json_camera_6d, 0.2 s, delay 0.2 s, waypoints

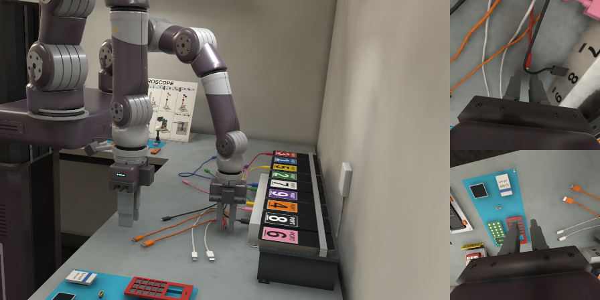R -197 138 900, -8 96 27, 15 -25 96, 25. L 1 200 1171, -7 96 26, 100 8 1, 21. Base. Camera 523, 8 -96 -26
{"right": {"position": [-0.197, 0.138, 0.900], "rotation": [-0.985, -0.116, 0.124, 0.150, -0.252, 0.956], "gripper": 0.025}, "left": {"position": [0.001, 0.200, 1.171], "rotation": [0.014, -0.262, 0.965, 0.997, 0.075, 0.006], "gripper": 0.021}, "base": [0.000, 0.000, 0.000]}

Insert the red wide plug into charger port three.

{"right": {"position": [-0.198, 0.137, 0.901], "rotation": [-0.986, -0.107, 0.129, 0.152, -0.249, 0.957], "gripper": 0.025}, "left": {"position": [0.001, 0.203, 1.188], "rotation": [0.014, -0.258, 0.966, 0.997, 0.072, 0.005], "gripper": 0.021}, "base": [0.000, 0.000, 0.000]}
